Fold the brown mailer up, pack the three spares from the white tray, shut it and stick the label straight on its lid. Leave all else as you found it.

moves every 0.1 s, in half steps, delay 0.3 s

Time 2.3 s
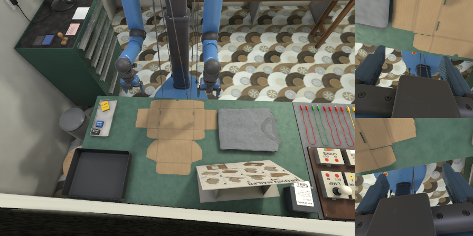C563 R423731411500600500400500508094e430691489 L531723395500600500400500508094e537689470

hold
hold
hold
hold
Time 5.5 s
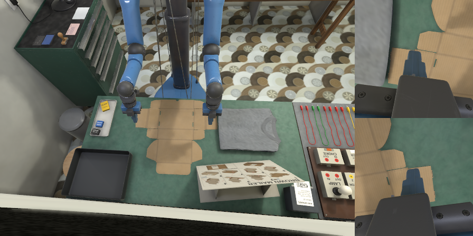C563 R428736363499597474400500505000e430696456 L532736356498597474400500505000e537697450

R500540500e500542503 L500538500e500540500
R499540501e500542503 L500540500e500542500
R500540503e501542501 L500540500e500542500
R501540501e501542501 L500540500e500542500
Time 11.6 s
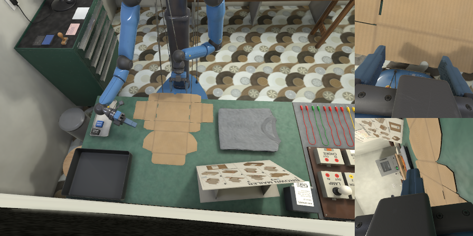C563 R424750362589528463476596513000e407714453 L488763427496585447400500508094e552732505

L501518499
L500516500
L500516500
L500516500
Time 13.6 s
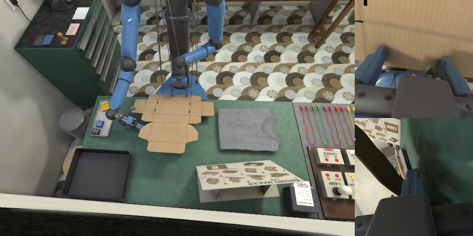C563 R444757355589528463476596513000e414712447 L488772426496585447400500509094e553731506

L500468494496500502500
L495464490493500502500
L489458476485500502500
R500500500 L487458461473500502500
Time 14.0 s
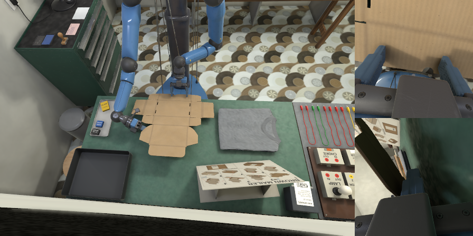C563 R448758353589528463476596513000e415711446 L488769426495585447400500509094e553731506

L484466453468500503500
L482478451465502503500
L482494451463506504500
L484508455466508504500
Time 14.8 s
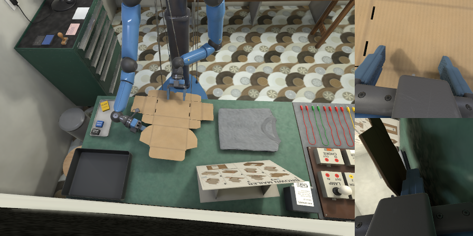C563 R447758353589528463476596513000e415711446 L482761408488555417401500514094e552732505

L497528497
L501530499500500500500
L503534500
L503538500
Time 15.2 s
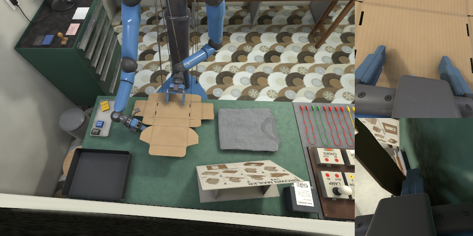C563 R448759353589528463475596513000e415711446 L481765405485547413402500518094e552731506

L504538498
hold
hold
hold
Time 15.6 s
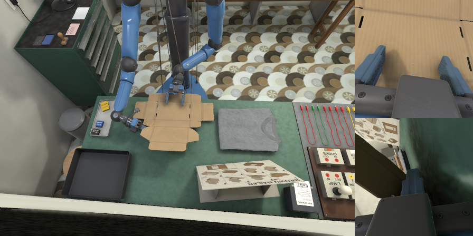C563 R447758354589528463476596513000e415710446 L480767406484544412402500518094e552731505

R510480501512496492500
R519462506522494485500
R518462513529494486500
R514474524533496487500
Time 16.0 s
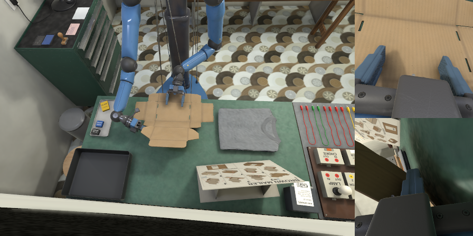C563 R448757354590527465478596516000e415710445 L480768405484544412402500518094e552732505

R512480528536496490500
R510484531537496493500
R510488534538496497500
R511490535537494501500
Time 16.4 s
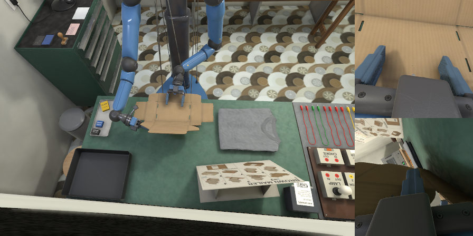C563 R450750358593525473485593535000e416712448 L480768405484544412402500518094e552732505

R511494538536492506500
R513500542534492510500
R516506550535492516500
R519512556536490520500
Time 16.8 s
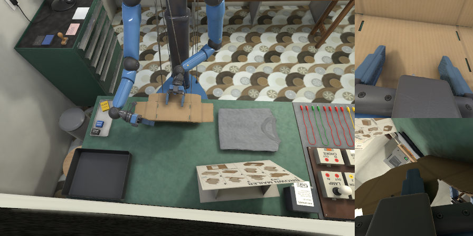C563 R452748366594530483485580558000e417715451 L480768405484544412402500518094e552732505

R518520557533490523500
R517526559531492523500
R512536549519496523500
R510544539509496522500
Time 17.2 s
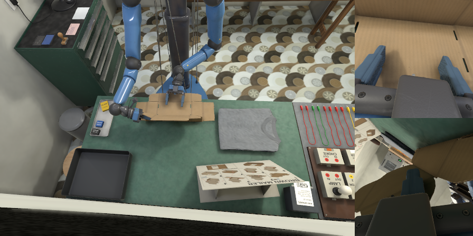C563 R455750378590544497473560576000e420719457 L480768405484544412402500518094e552732505

R508544529501496520500
R507538522498496517500
R505524513499498510500
R503512503
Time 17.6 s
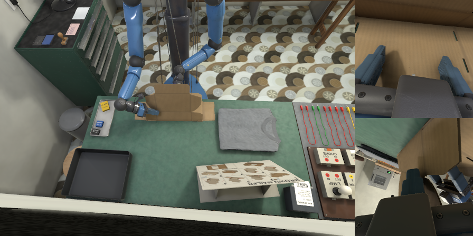C563 R457757387581558503463548579000e424724464 L480768405484544412402500518094e552732505

hold
hold
hold
hold
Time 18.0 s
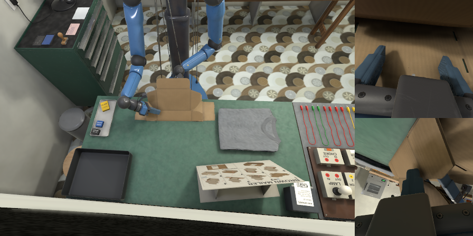C563 R457759389579561503460547579000e424725466 L480768405484544412402500518094e552732505

hold
R501506496
R501498482501500496500
R500490467502500489500
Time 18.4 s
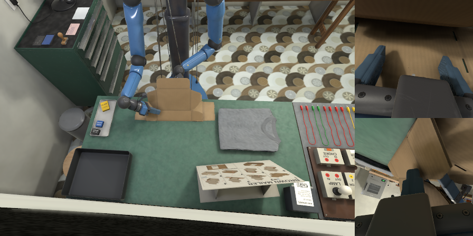C563 R457759389579561503460547579000e424725466 L480768405484544412402500518094e552732505

R498486458501500487500
R495488455495500487500
R495494455488500489500
R495500455481498491500
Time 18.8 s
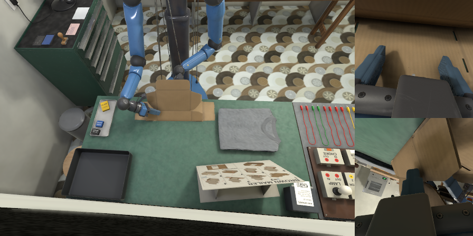C563 R457757384583556503463549579000e423722460 L480768405484544412402500518094e552732505

R495506455474494495500
R493512455470492500500
R484514458470494503500
R474514463472496504500
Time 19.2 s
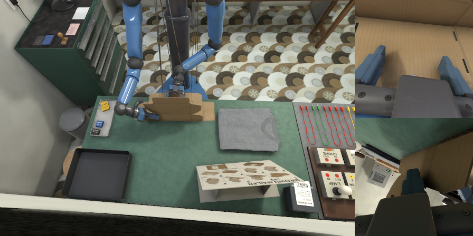C563 R456757375586551498465562571000e421717453 L480768405484544412402500518094e552732505

R466514469475496507500
R464512475479498508500
R475508483489500506500
R491504492
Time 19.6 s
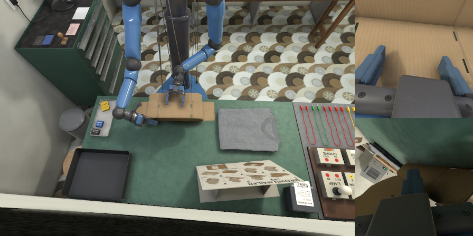C563 R452759368586551492461573556000e418713448 L480768405484544412402500518094e552732505

R500502497500500500500
hold
hold
R488512489485492505500 L516506501522496496460
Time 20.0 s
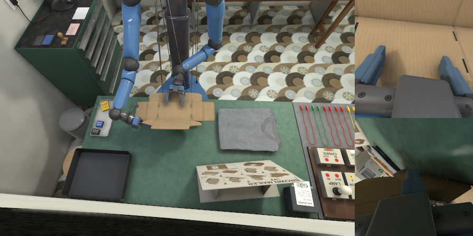C563 R448760365584553489459576550000e417712447 L480768405484544412402500518094e552732505

R477522484471484508500 L521486503535496492460
R470524483464482510500 L520464511526508481460
R470522486464482510500 L522456523514522470500
R473520488465484514500 L524466533500532462500
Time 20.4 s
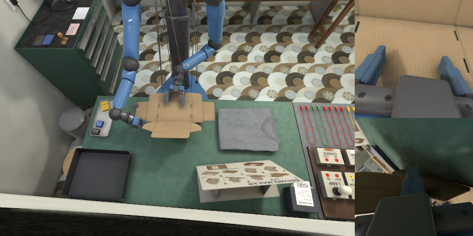C563 R446762364583554488455579542000e416711446 L482767406486552416401500516094e551732506

R477516487465486517500 L524476536490538458500
R487512488473494524500 L523486534484542458500
R495504490480502528500 L520492532483542460460
R501500496488504519500 L518494533481542461470
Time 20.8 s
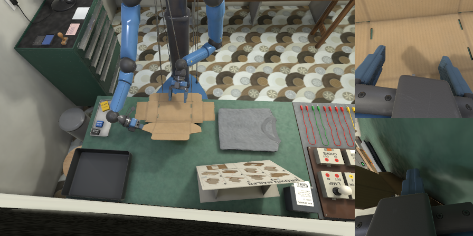C563 R439767360580558483443581510000e414709444 L487759412485561422411526538084e556730510

R501498499496502507500 L517492535481544461500
L518492533481544461500
L517492532481542461500
L517496535481542461500
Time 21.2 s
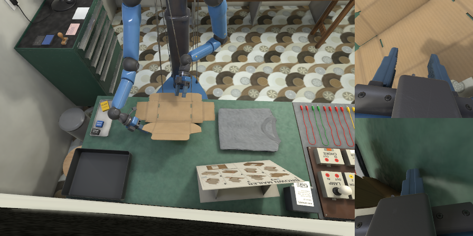C563 R439767359571567476432573503000e417714449 L491757419477556421440556557054e565726518

L517502535483544462500
R500500500 L516516536484542464500
L511530538483536468500
L504546534491522481500
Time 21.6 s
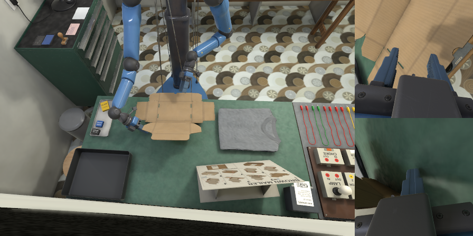C563 R439767359571567476432573503000e417714449 L495756427467554422480576562040e573720527

L498552523
L496534510
L497512503
hold
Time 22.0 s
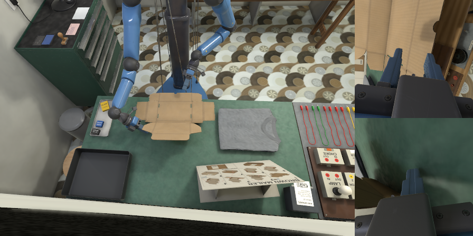C563 R439767359571566476432573503000e417714449 L497763433462554425503582557040e578717529

hold
L495506490
L491512481
L491514478
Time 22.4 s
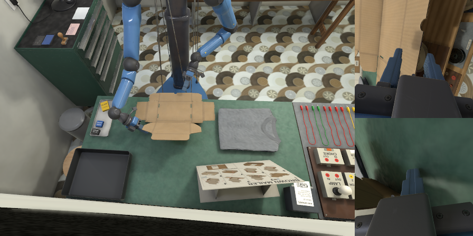C563 R439767359571566476432573503000e417714449 L496766434462554425502582557040e578717528

L491514478499500499500
L489514479
L491514481
L495508487
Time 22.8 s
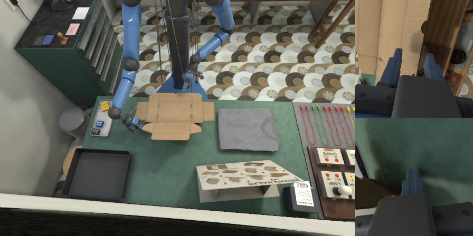C563 R439767359571566476432573503000e417714449 L494769430462554425502582557040e573720527

hold
hold
hold
L500490500500500500460
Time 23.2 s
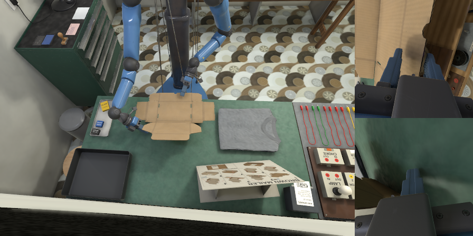C563 R439767359571566476432573503000e417714449 L493771426462554424503582557040e570722526

L500480500
L499476499
L500476497
L500476497
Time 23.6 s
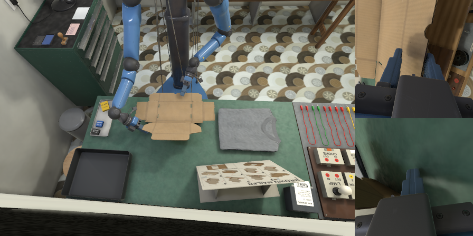C563 R439767359571566476432573503000e417714449 L493769426462554424503582557040e570722527

L500480497
L500488500
L500498500506500500500
R496500499 L500498494517500499500
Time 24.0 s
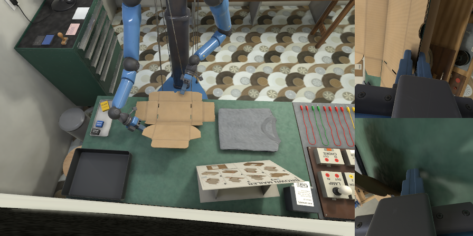C563 R439767359571566476432573503000e417714449 L493764426462553424503583556005e570721527

R491500498500502500500 L497494486530500497500
R490500496 L492492482537500499500
R490502496500502500500 L492492482537502499500
R490500496500502500500 L492492482537502499500
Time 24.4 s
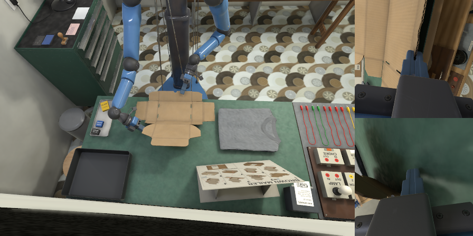C563 R438767359571566476432573504000e417714449 L493762424463561430503576564003e565723527

R490500496500502500500 L494492480537502499500
R491500498500502500500 L492492479537502499500
R493500496500502500500 L492494479535502497500
R491498495500502500500 L493496478535502497500
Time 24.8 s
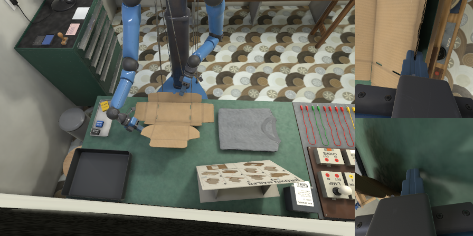C563 R436767358570566474432573505000e416713448 L491760420463577449505557582003e552729519

R490498496500502500500 L495498479535502497500
L496500480532502497500
L499506486530500497500
L501508493518500498500
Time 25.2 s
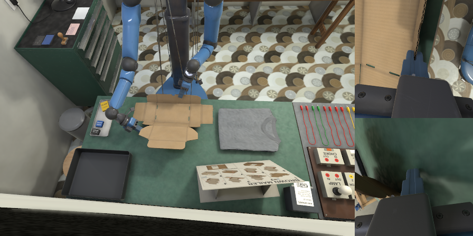C563 R434767357570566473432573506000e415712448 L490759415464589473508532594003e542733502

L500510497
hold
hold
R495500523504496493500
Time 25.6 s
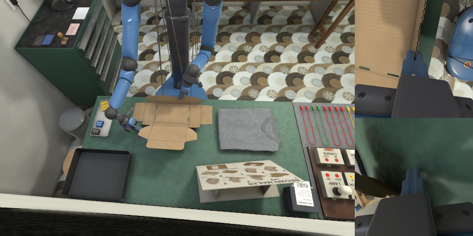C563 R434767357570566473432573506000e415712448 L489758414464591482508523597003e538733494

R492498547509492487500
R495490553
R502478548
R509476549497502503500
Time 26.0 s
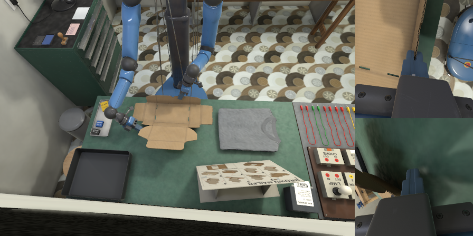C563 R433767362574564477436576506000e414714450 L489758414464591482508523597003e538733494

R516478547497504506500
R524478544497504506500
R533478538497504506500
R541482530496504507500
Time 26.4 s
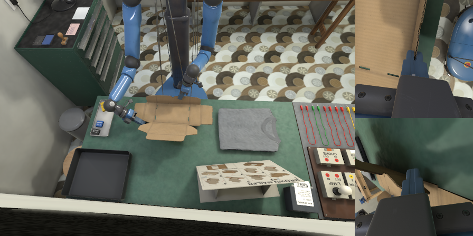C563 R434762373572565476435575507000e417722463 L489758414464591482508523597003e538733494

R548486522495504506500
R550492511495506506500
R554498501497506506500
R549504491497504506500
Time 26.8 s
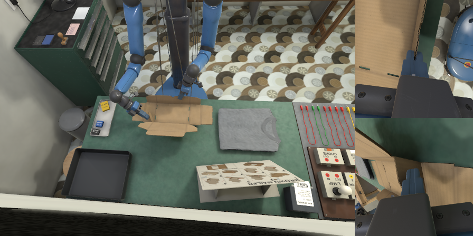C563 R442758380568568471431572507000e423728474 L489758414464591482508523597003e538733494

R543510486495504506500
R536512482495504506500
R530514482496504504500
R519510488497502503500
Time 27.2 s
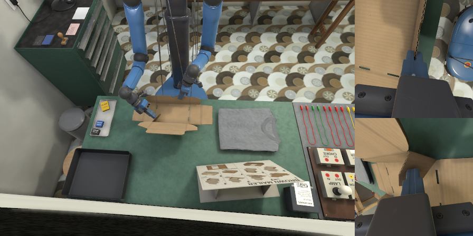C563 R454759379562570465427568507000e427729477 L489758414464591482508523597003e538733494

hold
hold
R497500500
R483494509
